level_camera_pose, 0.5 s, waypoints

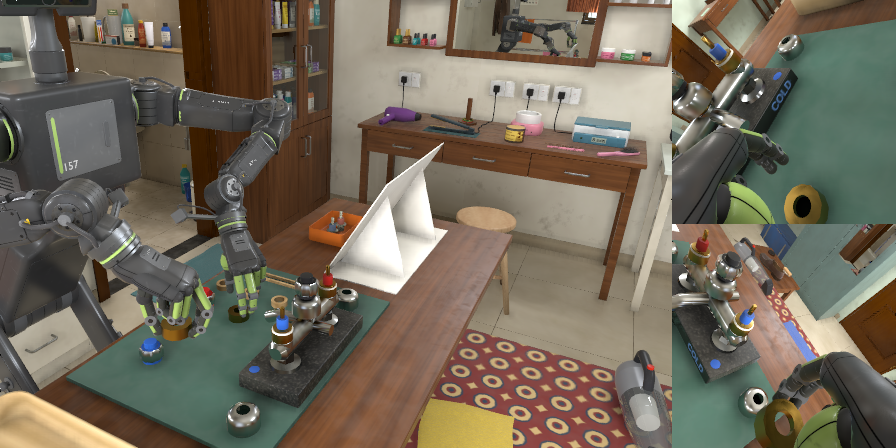R -223 462 672, 1 100 0, 100 -1 6, 36, tips 14 21 124, 24 73 126, 6 72 126, -10 43 56, -22 42 51. L -187 595 971, -1 100 0, -50 -1 86, 80, tips 15 1 124, 23 -95 126, 6 -94 125, -10 -40 66, -22 -39 60. Base. Camera 652, 1 40 92, 100 -3 0
R444616418501600500600499506036t500500500i500500500m500500500r500500500l500500500 L453649493499600500450499586080t500500500i500500500m500500500r500500500l500500500 B500500500

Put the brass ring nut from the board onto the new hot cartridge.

R444616418501600500600499506021t503525493i498486497m500488496r499500500 L453652493499600500450499586056t500488500i500512500m500513500
